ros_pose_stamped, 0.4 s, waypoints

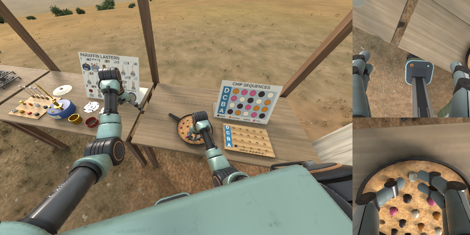R 472 -232 53, -1 0 -100, 41 91 0, 19, tips 0 -19 146, 12 18 147, -12 18 147. L 628 151 267, 0 0 -100, 0 -100 0, 126, tips 0 75 145, 12 -74 147, -12 -74 147. Base. Camera 127 -18 793, 59 -14 -79, -23 -97 0
right_pose: {position: {x: 0.4722, y: -0.2321, z: 0.0531}, orientation: {x: -0.208, y: -0.978, z: 0.000, w: 0.003}}
right_gripper: {position: 0.0193}
right_thumb: {thumb_x: 0.0000, thumb_y: -0.0188, thumb_z: 0.1457}
right_index: {index_x: 0.0115, index_y: 0.0175, index_z: 0.1466}
right_middle: {middle_x: -0.0115, middle_y: 0.0177, middle_z: 0.1466}
left_pose: {position: {x: 0.6282, y: 0.1513, z: 0.2670}, orientation: {x: -1.000, y: -0.001, z: 0.001, w: 0.000}}
left_gripper: {position: 0.1261}
left_thumb: {thumb_x: 0.0000, thumb_y: 0.0751, thumb_z: 0.1454}
left_index: {index_x: 0.0115, index_y: -0.0741, index_z: 0.1465}
left_middle: {middle_x: -0.0115, middle_y: -0.0741, middle_z: 0.1465}
base: {forward: 0.0000, left: 0.0000, turn_left: 0.000}

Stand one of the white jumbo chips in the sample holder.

right_pose: {position: {x: 0.4727, y: -0.2317, z: 0.0385}, orientation: {x: -0.208, y: -0.978, z: 0.000, w: 0.002}}
right_gripper: {position: 0.0191}
right_thumb: {thumb_x: 0.0000, thumb_y: -0.0190, thumb_z: 0.1458}
right_index: {index_x: 0.0115, index_y: 0.0172, index_z: 0.1467}
right_middle: {middle_x: -0.0115, middle_y: 0.0172, middle_z: 0.1468}
left_pose: {position: {x: 0.6282, y: 0.1511, z: 0.2670}, orientation: {x: -1.000, y: 0.000, z: 0.001, w: 0.001}}
base: {forward: 0.0002, left: 0.0001, turn_left: 0.000}
